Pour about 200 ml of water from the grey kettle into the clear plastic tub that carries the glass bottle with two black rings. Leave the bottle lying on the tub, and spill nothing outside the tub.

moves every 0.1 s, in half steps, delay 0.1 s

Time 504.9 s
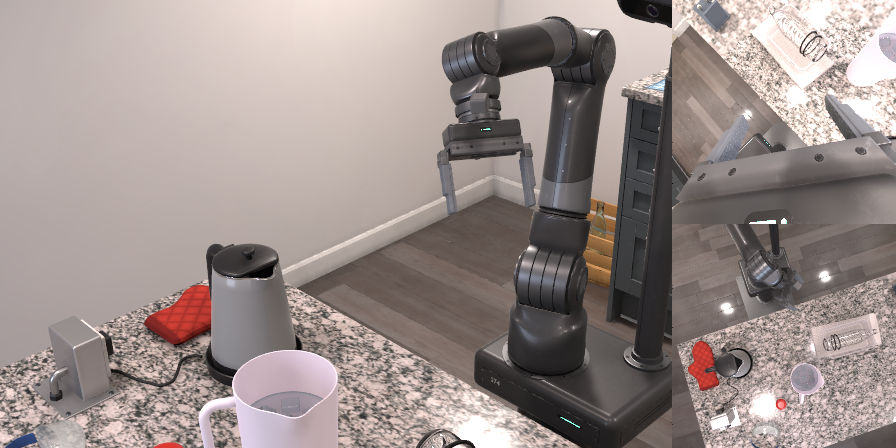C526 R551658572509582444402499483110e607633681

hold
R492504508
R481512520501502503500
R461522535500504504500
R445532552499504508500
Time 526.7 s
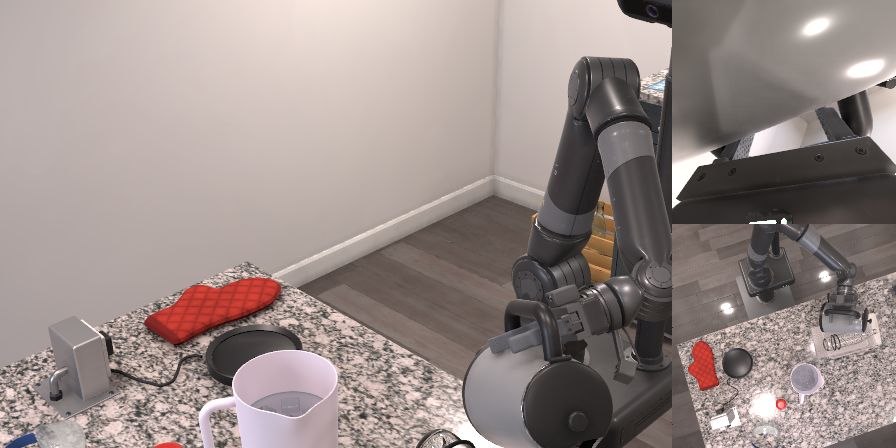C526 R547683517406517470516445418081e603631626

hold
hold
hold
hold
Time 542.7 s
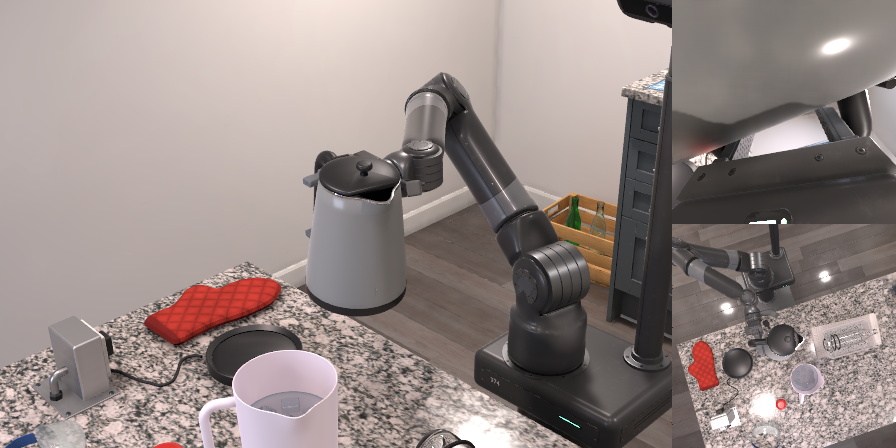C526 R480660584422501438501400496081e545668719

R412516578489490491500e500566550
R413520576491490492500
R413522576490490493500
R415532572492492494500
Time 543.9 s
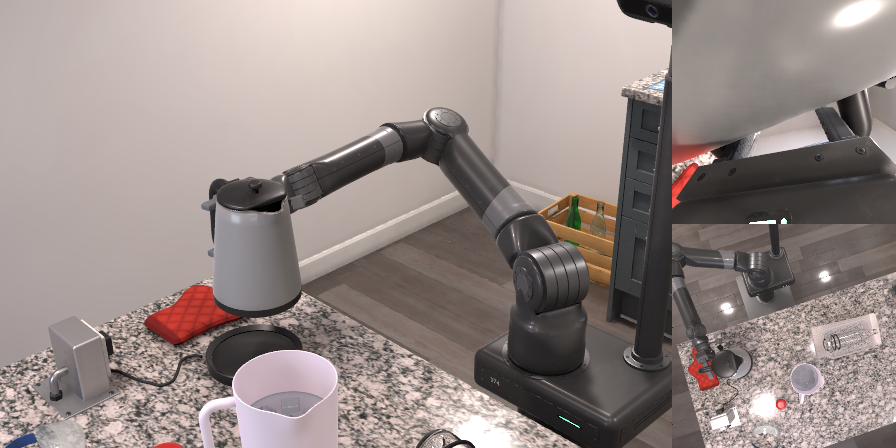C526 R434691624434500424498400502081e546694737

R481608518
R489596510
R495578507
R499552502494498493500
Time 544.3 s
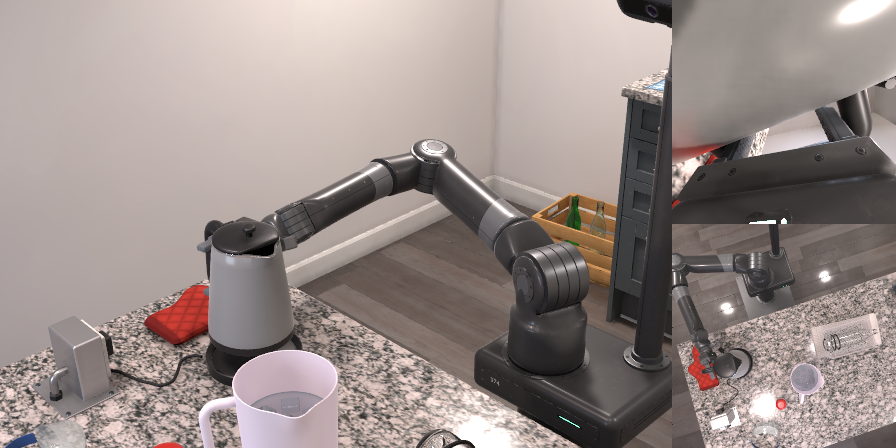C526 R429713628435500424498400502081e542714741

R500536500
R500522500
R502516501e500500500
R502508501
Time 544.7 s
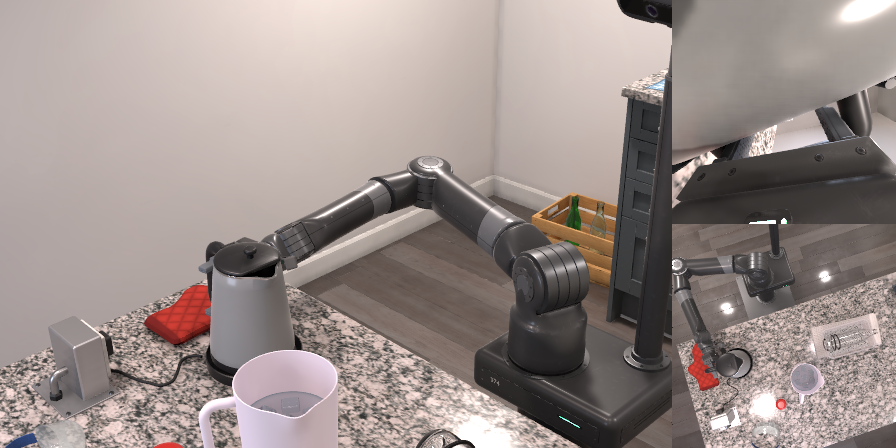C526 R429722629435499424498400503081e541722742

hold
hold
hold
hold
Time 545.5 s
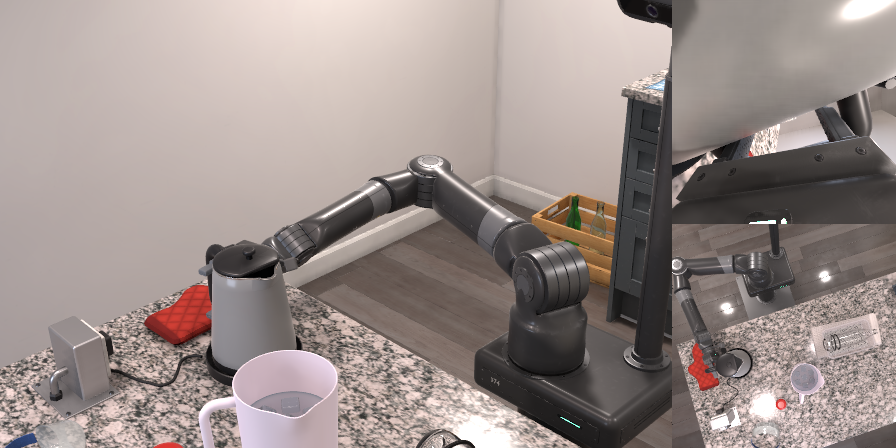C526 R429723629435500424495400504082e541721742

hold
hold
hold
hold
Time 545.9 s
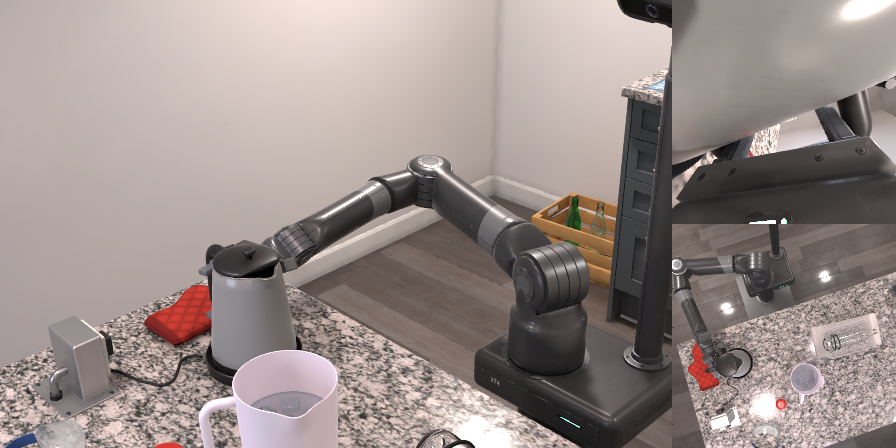C526 R429723629435500424495400504082e541721742

hold
hold
hold
hold
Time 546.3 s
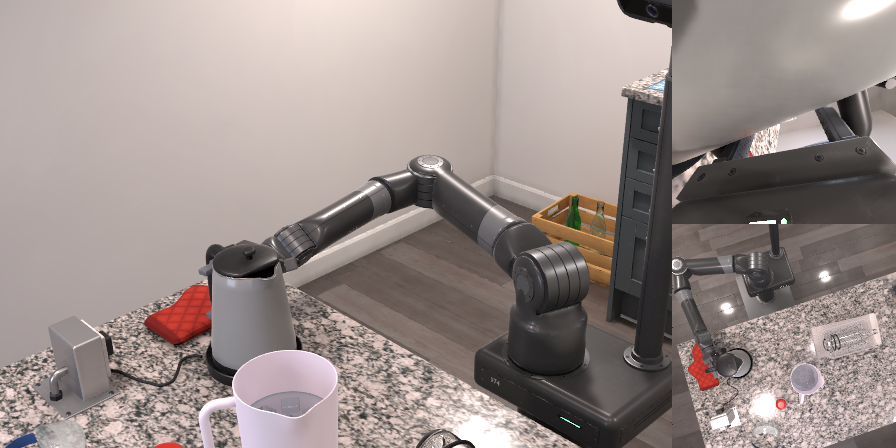C526 R429723629435500424495400504082e541721742

hold
hold
hold
hold
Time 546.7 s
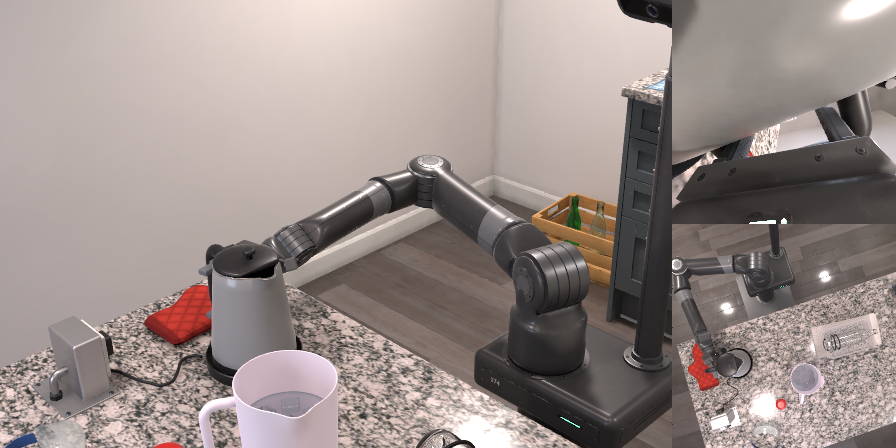C526 R429723629435500424495400504082e541721742

hold
hold
hold
hold
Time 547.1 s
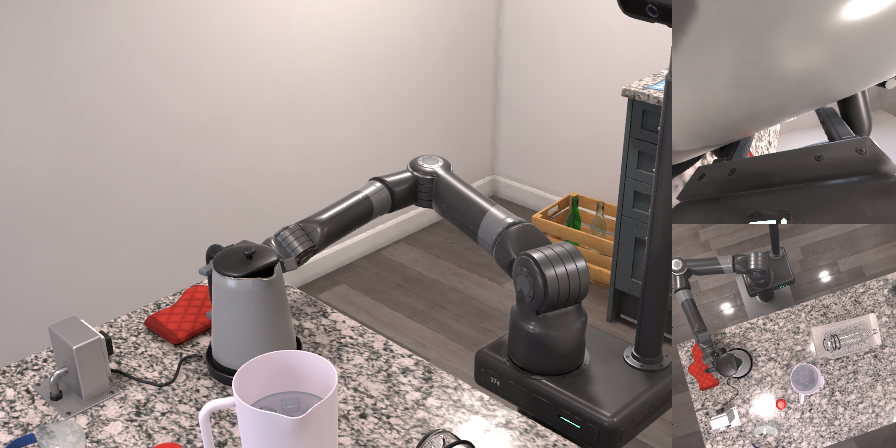C526 R429723629435500424495400504082e541721742

hold
hold
hold
hold
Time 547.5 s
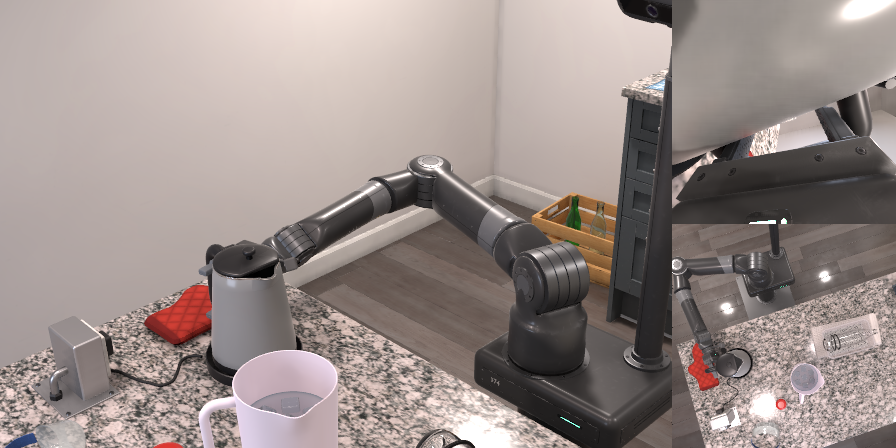C526 R429723629435500424495400504082e541721742

hold
hold
hold
hold
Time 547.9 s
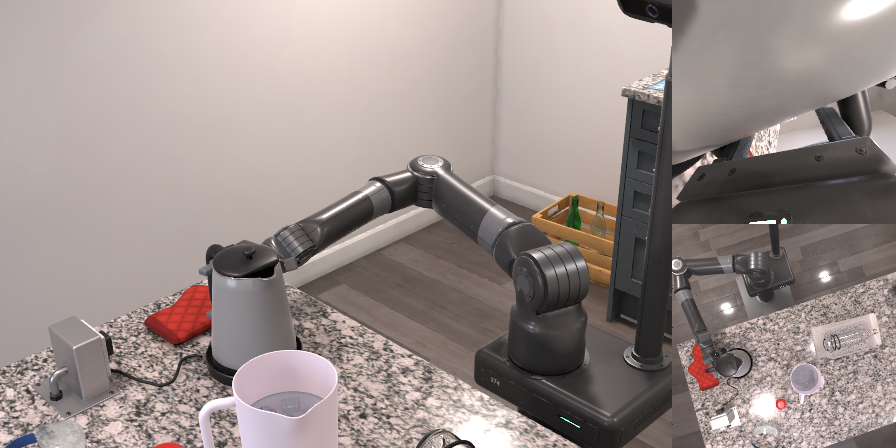C526 R429723629435500424495400504082e541721742

hold
hold
hold
hold
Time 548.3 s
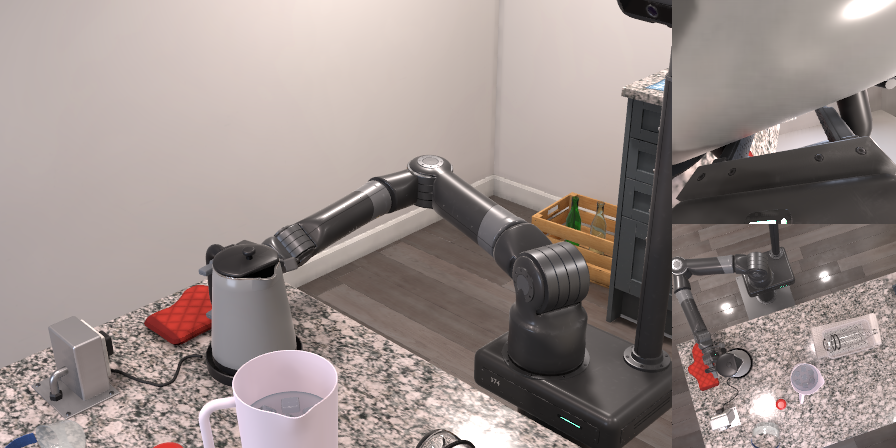C526 R429723629435500424495400504082e541721742

R500500500498500499490
R500500500498500499490
R500500500498500499490
R500500500498500499475
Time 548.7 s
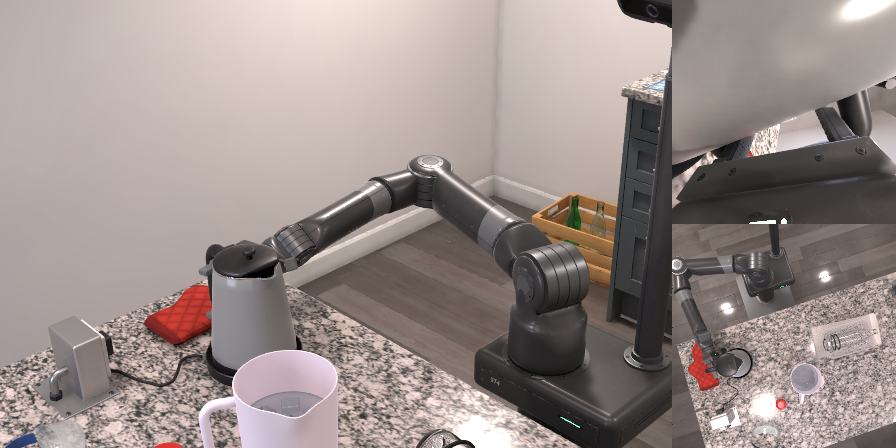C526 R429723629435500424495400504077e541721742

hold
hold
hold
hold
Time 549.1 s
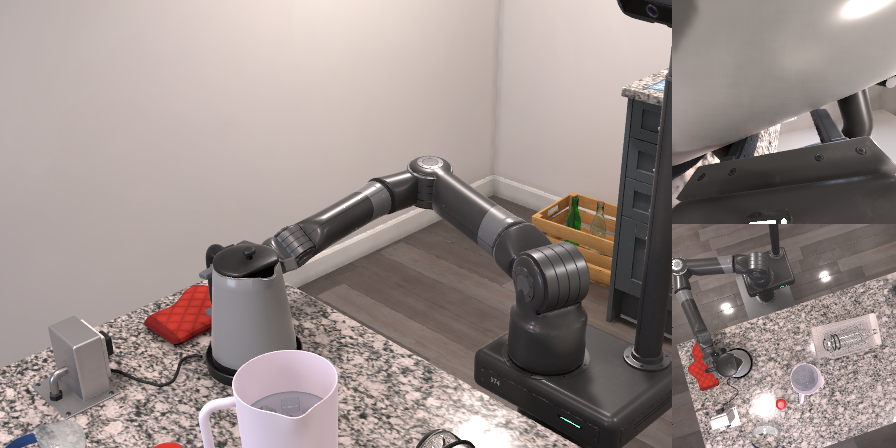C526 R429723629435499424495400505063e541722742

hold
hold
R502498501
R509498510
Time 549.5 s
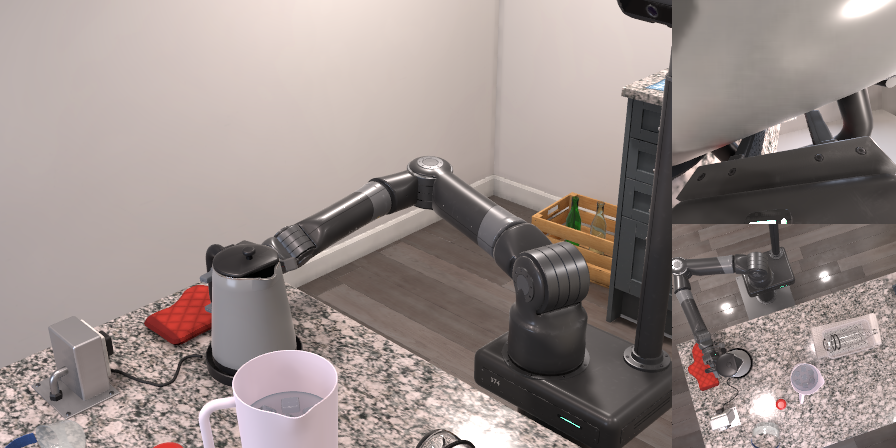C526 R429723629435499424495400505052e541722742

R520498524
R533500540
R542500549
R543500551
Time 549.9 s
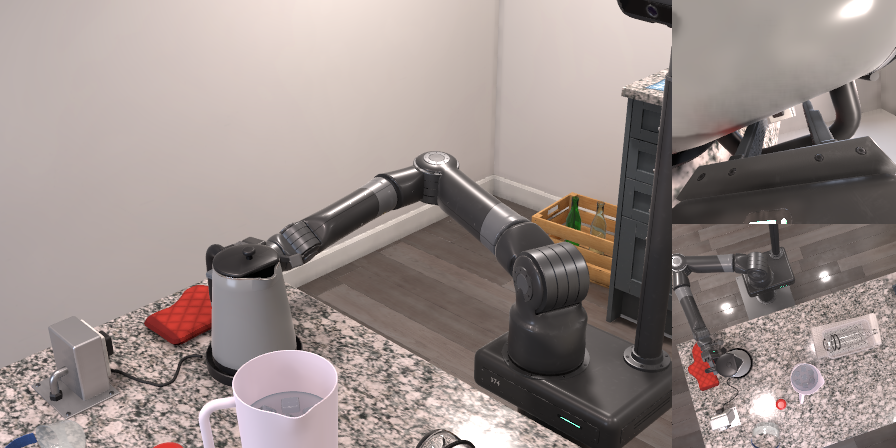C526 R433723633435499424495400505052e546719744

R538500544
R525500528
R510500511
hold
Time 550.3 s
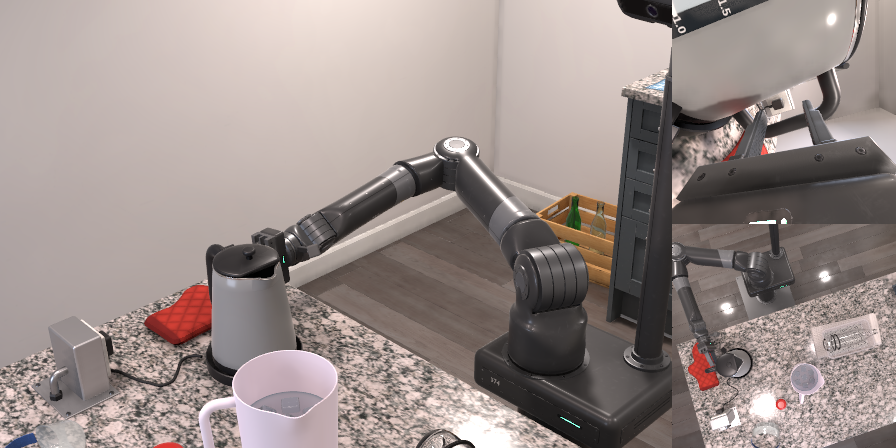C526 R440723642435499424495400505052e557713748

hold
hold
R507486509506500496540
R515470522510500491540
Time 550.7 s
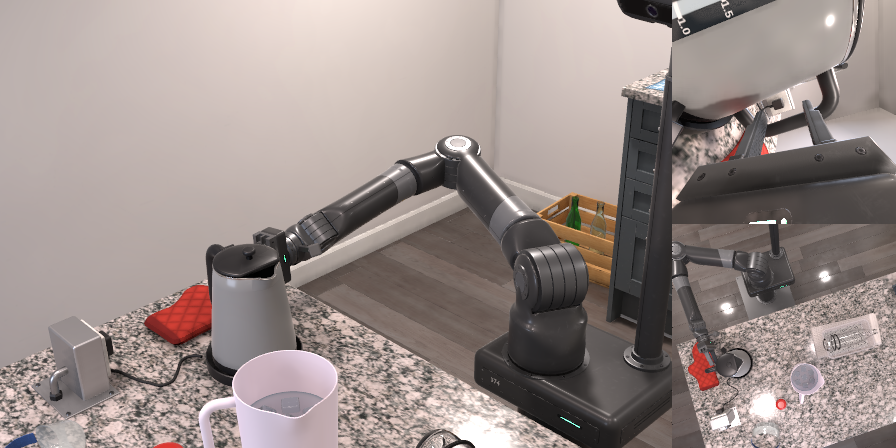C526 R440723642435499424495400505052e558712748

R519446532516500487540e550326454
R515432537520500485540e557312429
R512418538524500480540e560306402
R508416536525500478539e553324386
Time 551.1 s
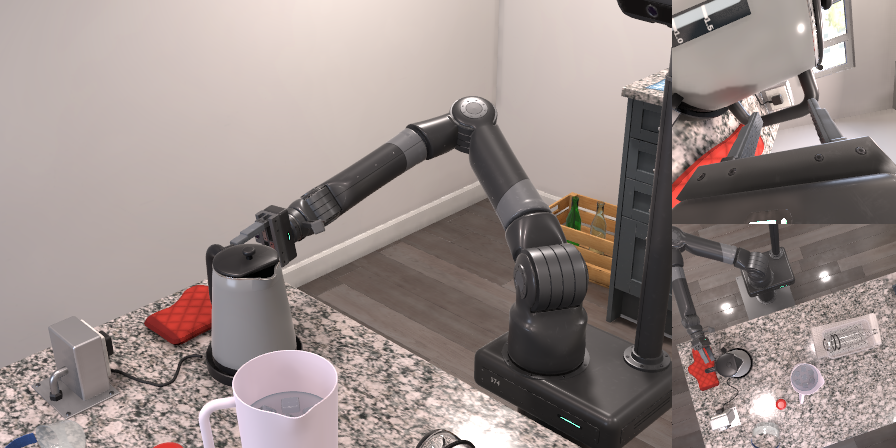C526 R443714647436512424487401495071e566683739

R504418532525500478500e542350377
R499422528524500480500
R498436519520500485500
R498454514514500488500
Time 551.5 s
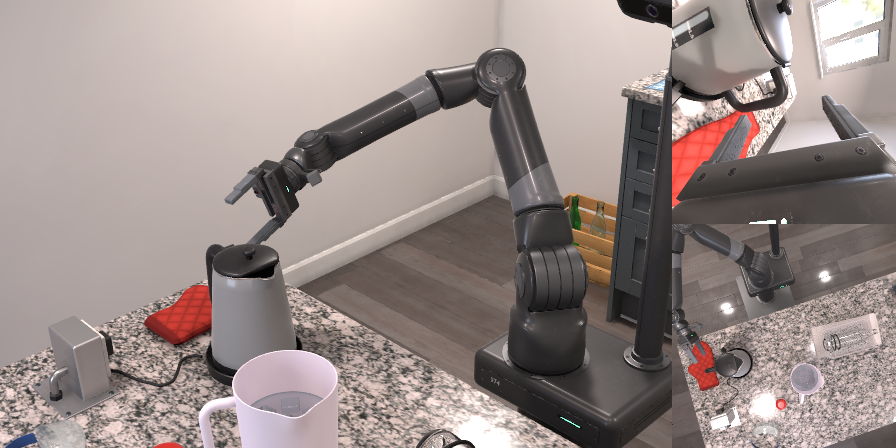C526 R444699654439534428472406478107e575652715

R498476510507500494500
hold
hold
hold
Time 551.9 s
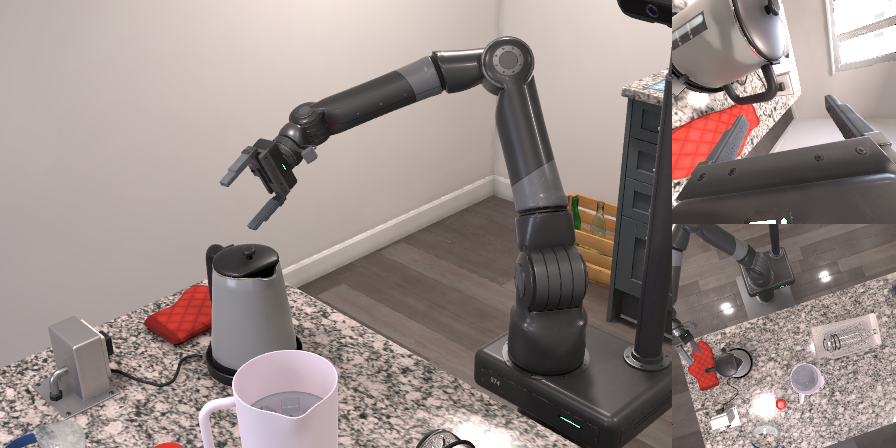C526 R444693656442542431467410472110e576645705

hold
hold
hold
hold
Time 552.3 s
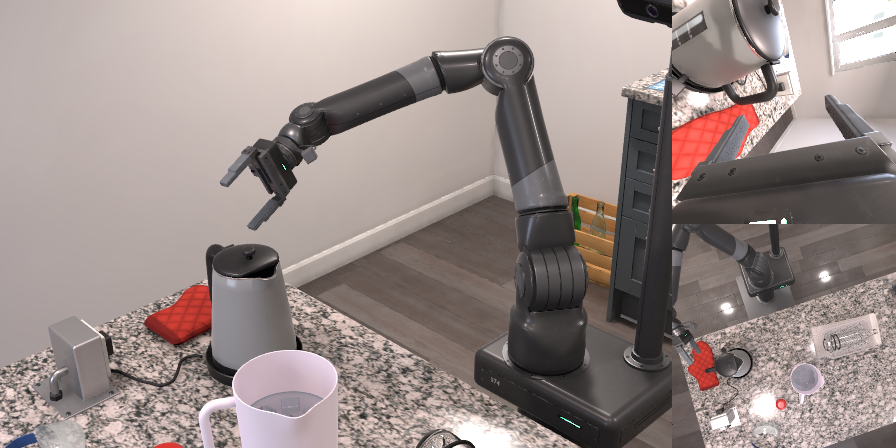C526 R444693656441542431468409472110e576645706

hold
hold
hold
hold
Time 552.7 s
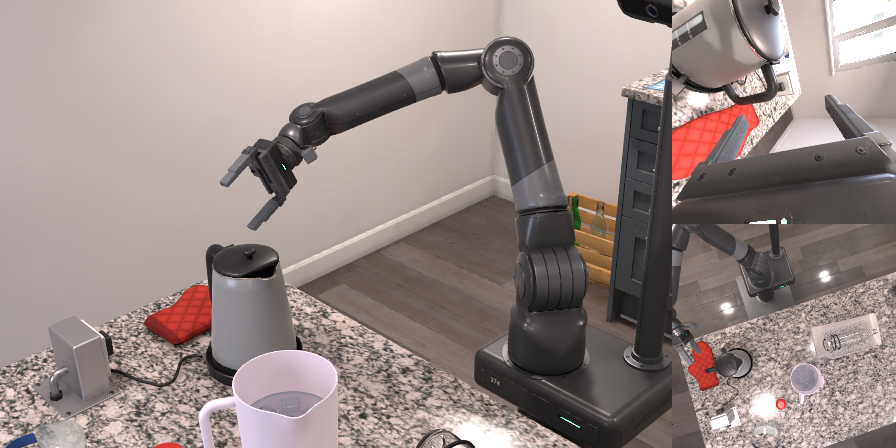C526 R444693656441542431468409473110e576645706

hold
hold
hold
hold
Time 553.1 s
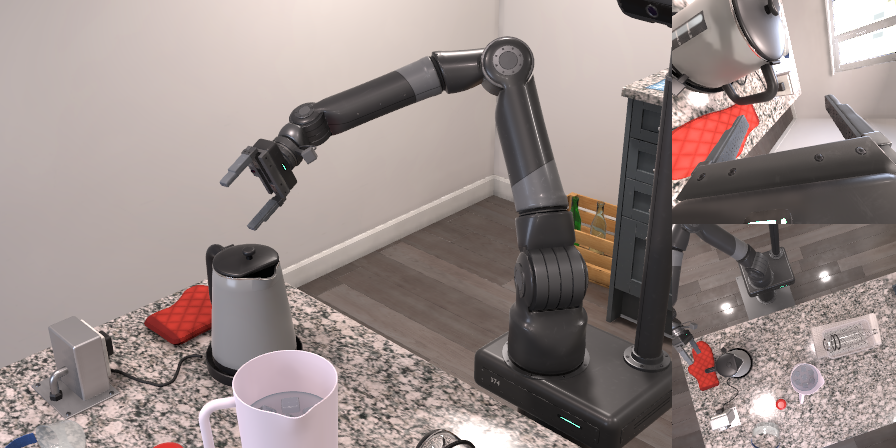C526 R444693656441542431468409473110e576645706

hold
hold
hold
hold
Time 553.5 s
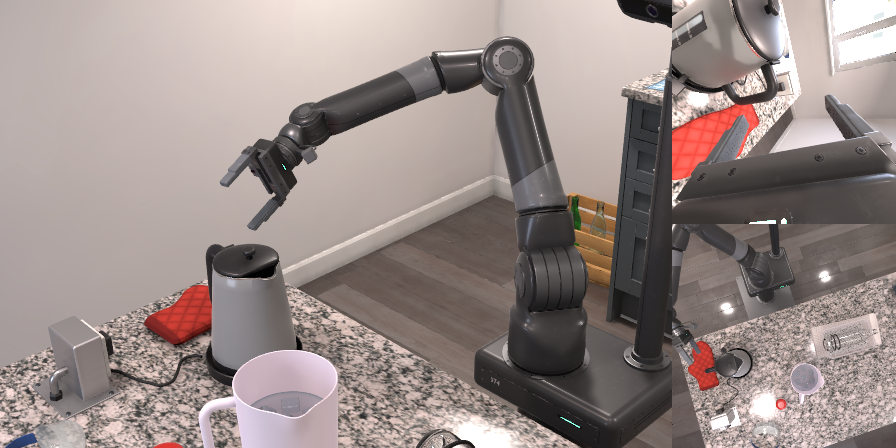C526 R444693656441542431468409473110e576645706

done
